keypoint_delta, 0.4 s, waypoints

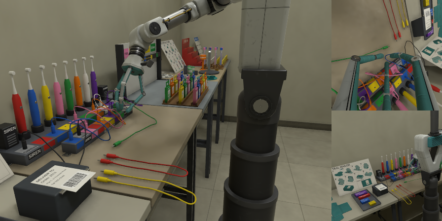R -157 277 877, -21 82 -52, -89 -38 -24, 22, tips 0 -17 199, 15 9 199, -15 9 200. Base. Camera 391, 0 31 95, 100 1 0

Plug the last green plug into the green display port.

R508542490488485481492494501t500499500i500500500m500501499 B500500500
